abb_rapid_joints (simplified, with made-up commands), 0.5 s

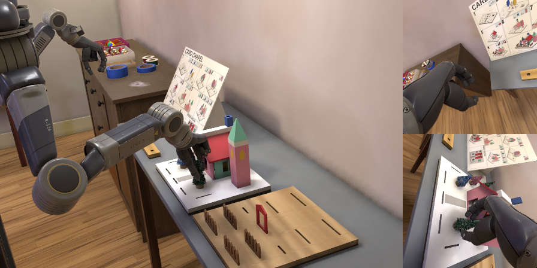R joints 72 42 -93 99 55 -55 -46, 479 -181 54, 26 -12 -96, 46 89 2, 32, tips 15 23 125, 24 70 126, 7 70 126, -10 40 62, -21 38 57. L joints 107 46 -61 120 48 -94 10, 333 471 223, 0 1 -100, -91 -42 0, 28, tips 15 -25 124, 24 -68 125, 6 -68 125, -10 -40 66, -21 -39 59. Torso joints 617. Base. Camera 136 -1258 635, 30 87 -39, 93 -36 -9
T_ROB_R: MoveAbsJ [72.3,41.8,-93.4,98.6,54.8,-55.0,-45.7], v10, fine, tool0;
T_ROB_R: g_MoveTo 31.9;
T_ROB_R: Set_thumb [14.9,23.2,124.7];
T_ROB_R: Set_index [23.9,69.9,125.6];
T_ROB_R: Set_middle [6.6,70.2,125.8];
T_ROB_R: Set_ring [-9.8,40.2,62.3];
T_ROB_R: Set_little [-21.3,38.4,56.6];
T_ROB_L: MoveAbsJ [106.7,46.3,-60.7,119.8,47.9,-94.2,9.7], v10, fine, tool0;
T_ROB_L: g_MoveTo 27.9;
T_ROB_L: Set_thumb [14.8,-25.4,124.2];
T_ROB_L: Set_index [23.9,-68.4,124.9];
T_ROB_L: Set_middle [6.0,-68.2,124.7];
T_ROB_L: Set_ring [-10.1,-40.1,66.1];
T_ROB_L: Set_little [-21.0,-39.0,59.2];
Set_torso [617.3];
Set_base [0.0,0.0,0.0];

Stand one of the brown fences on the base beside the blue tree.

T_ROB_R: MoveAbsJ [69.6,47.8,-87.3,105.3,57.2,-62.0,-38.1], v150, fine, tool0;
T_ROB_R: g_MoveTo 31.7;
T_ROB_R: Set_thumb [15.1,22.7,124.7];
T_ROB_R: Set_index [23.4,69.6,125.1];
T_ROB_R: Set_middle [6.6,70.3,125.8];
T_ROB_R: Set_ring [-9.8,40.2,65.5];
T_ROB_R: Set_little [-21.3,38.4,59.0];
T_ROB_L: MoveAbsJ [106.8,46.2,-60.8,119.8,47.9,-94.2,9.7], v10, fine, tool0;
T_ROB_L: g_MoveTo 27.5;
T_ROB_L: Set_thumb [14.9,-26.1,124.2];
T_ROB_L: Set_index [23.8,-67.6,124.9];
T_ROB_L: Set_middle [6.0,-67.6,124.7];
T_ROB_L: Set_ring [-10.2,-40.1,65.9];
T_ROB_L: Set_little [-21.1,-39.1,58.8];
Set_base [0.1,-0.1,0.0];
